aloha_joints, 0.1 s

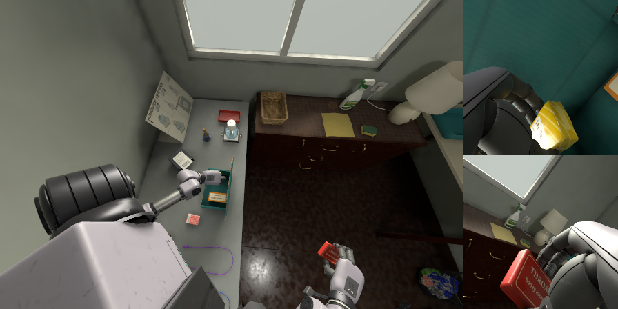R joints -25 12 134 16 -45 -4, 410 -266 358, 43 9 -90, 88 19 44, 50, tips 15 14 124, 23 78 126, 5 79 125, -12 43 56, -28 40 51. L joints -35 9 110 30 -32 -66, 281 283 136, 33 24 -91, -69 73 -6, 37, tips 15 -19 124, 23 -72 125, 5 -71 125, -11 -40 65, -27 -38 59. Torso joints 742. Base. Camera 198 46 1011, 26 31 -91, 77 -64 0
[-0.615, 0.150, 1.921, 0.528, -0.559, -1.150, 0.39, 0.015, -0.019, 0.124, 0.023, -0.072, 0.125, 0.005, -0.071, 0.125, -0.011, -0.040, 0.065, -0.027, -0.038, 0.059, -0.433, 0.216, 2.330, 0.272, -0.787, -0.070, 0.52, 0.015, 0.014, 0.124, 0.023, 0.078, 0.126, 0.005, 0.079, 0.125, -0.012, 0.043, 0.056, -0.028, 0.040, 0.051, 0.742, 0.000, 0.000, 0.000]

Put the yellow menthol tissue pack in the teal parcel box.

[-0.600, 0.140, 1.889, 0.540, -0.547, -1.176, 0.35, 0.015, -0.022, 0.124, 0.023, -0.070, 0.125, 0.005, -0.070, 0.125, -0.011, -0.040, 0.064, -0.027, -0.038, 0.058, -0.433, 0.217, 2.331, 0.272, -0.787, -0.069, 0.36, 0.017, 0.037, 0.120, 0.023, 0.067, 0.124, 0.004, 0.067, 0.123, -0.012, 0.043, 0.056, -0.027, 0.040, 0.051, 0.741, 0.000, 0.000, 0.000]
